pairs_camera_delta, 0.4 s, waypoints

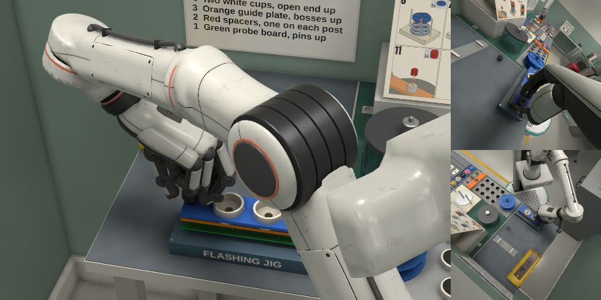R -56 60 1176, 3 77 64, 99 8 -13, 32, tips 18 40 176, 34 92 178, 9 93 178, -14 58 85, -31 57 77. Base. Camera 892, -3 -77 -63

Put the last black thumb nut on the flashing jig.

position x=+13 y=-28 z=-10 rotation rx=-0.2 ry=-5.9 rz=-4.9 grip=+6 thumb thumb_x=+3 thumb_y=-3 thumb_z=+0 index index_x=+0 index_y=+4 index_z=+0 middle middle_x=-1 middle_y=+4 middle_z=+0 ring ring_x=+0 ring_y=-1 ring_z=+8 little little_x=+1 little_y=+0 little_z=+5 | base forward=+0 left=+0 turn_left=+0.0
